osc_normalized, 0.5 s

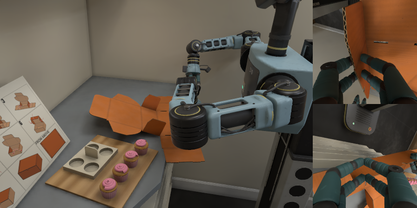R 311 -310 949, -5 48 -88, -24 85 48, 0, tips 19 -7 128, 19 4 126, -19 6 127, -19 -6 127. L 295 -56 921, -19 -44 -88, 96 10 -26, 0, tips 19 -3 128, 19 -15 129, -19 -14 129, -19 -2 128. Base. Camera 333 898 1463, 11 -89 -45, -99 -14 3

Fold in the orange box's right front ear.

[0.015, -0.019, -0.217, 0.047, -0.036, 0.000, 1.00, 0.000, -0.029, 0.018, 0.000, 0.033, 0.029, 0.000, 0.040, 0.030, 0.000, -0.038, 0.030, -0.017, -0.005, 0.004, 0.014, -0.084, -0.006, 1.00, 0.000, 0.000, 0.000, 0.000, 0.000, 0.000, 0.000, 0.000, 0.000, 0.000, 0.000, 0.000, 0.000, 0.000, 0.000]
